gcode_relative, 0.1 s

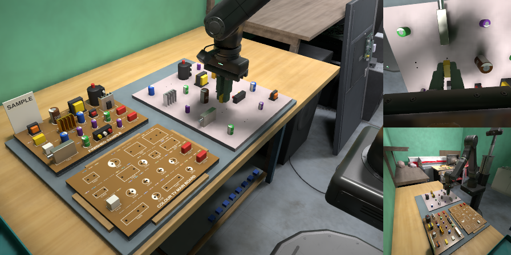R 511 48 841, 0 0 -100, 100 -2 0, 11. Camera 112 680 1291, 50 -62 -60, -77 -64 1

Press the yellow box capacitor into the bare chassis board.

G91 G1 X0.9 Y23.8 Z8.6 A0.0 B0.0 C0.0 S0.0
